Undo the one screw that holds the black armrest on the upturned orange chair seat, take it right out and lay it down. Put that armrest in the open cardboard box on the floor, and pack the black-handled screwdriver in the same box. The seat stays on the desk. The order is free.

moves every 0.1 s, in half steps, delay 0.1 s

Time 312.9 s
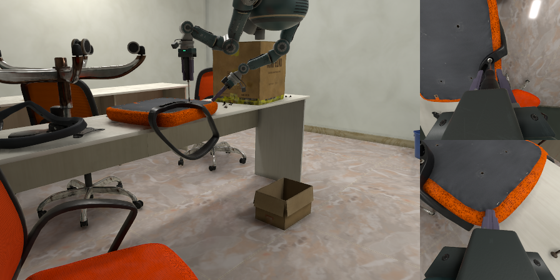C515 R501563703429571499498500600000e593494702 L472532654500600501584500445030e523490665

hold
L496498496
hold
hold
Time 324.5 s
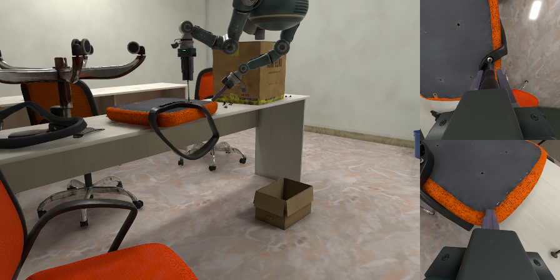C515 R501563703429571499498500600000e593495702 L472531654501600501585500447030e523490665

hold
hold
hold
L500500500496486502500e507494514
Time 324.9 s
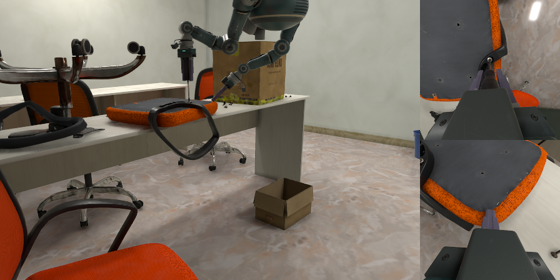C515 R501563703429571499498500600000e593495702 L472532653501600501585500447030e523490665

L501502502496468502500
L501502502496430502500
L500502500500398500500
L502502499501378502500
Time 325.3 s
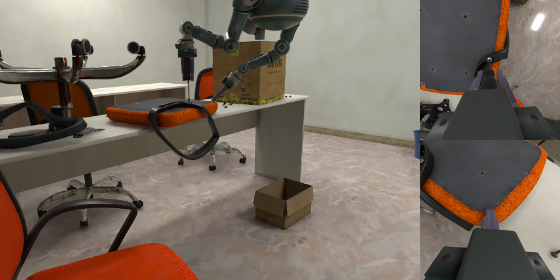C515 R501563703429571499498500600000e593494702 L473532654500600500599500486030e523487670

L502502499501372502500e503490516
L501502502501370502500e505504497
L500502500500372500500e505508491
L498502501500372500500e504506494
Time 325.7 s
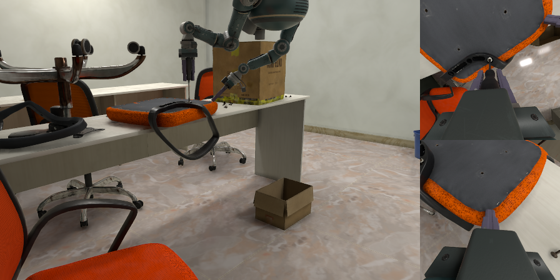C515 R501563703429571499498500600000e593494702 L474532654500600500575500566030e524486672

L498502501501370502500e504504496
L498502501501370502500e505504497
L498502501499372503500e505504497
L496502502498372501500e504502498
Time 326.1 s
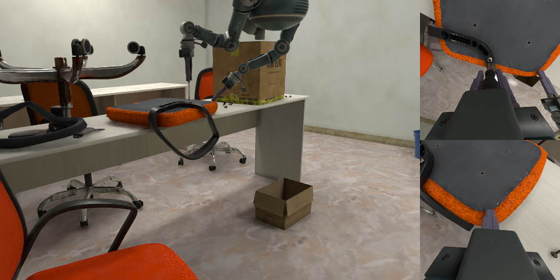C515 R501563703429571499498500600000e593494702 L474532655500600500497500600030e524486671

L496502500498372501500e503500501
L496502500500370500500e500500500
L496502497499372503500e503500501
L496502497498372501500e501500502
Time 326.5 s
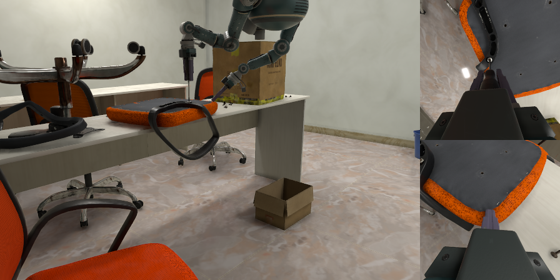C515 R501563703429571499498500600000e593494702 L473532655500600501422500562030e524486671

L496502497498372501500e501496506
L496502497498370501500e499496507
L496502497498372501500e501496506
L496502496500372500500e498496505
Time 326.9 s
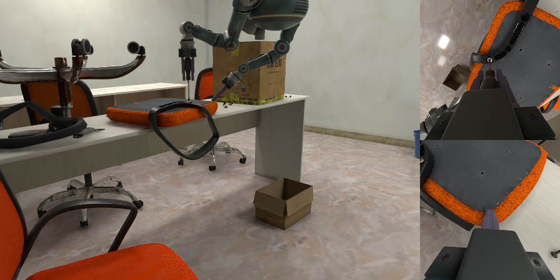C515 R501563703429571499498500600000e593495702 L473531655500600500402500481030e524485673

L497502495500378500500e497496504
L498502496499418498500
L499502498497464499500
hold
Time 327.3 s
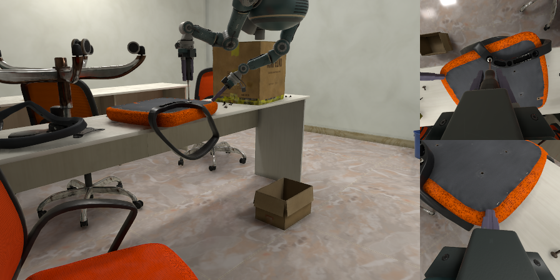C515 R501563703429571499498500600000e593495702 L472531655500600500428500431030e523484674

hold
L501502497500500500500
hold
hold
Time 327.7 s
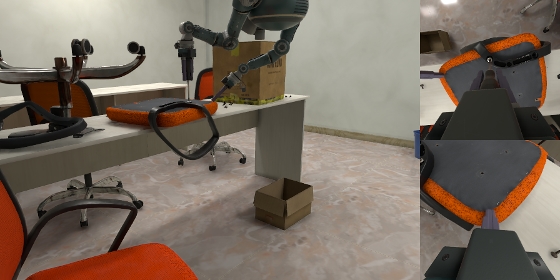C515 R501563703429571499498500600000e593495702 L472531655499600500428500430030e523484674

R500500500 L500480500502502499500
R501478502498500496530 L501460506504506498500
R506454504489502501500 L502460526513514498500
R514440506478502504500 L502476546521522497500e486478518
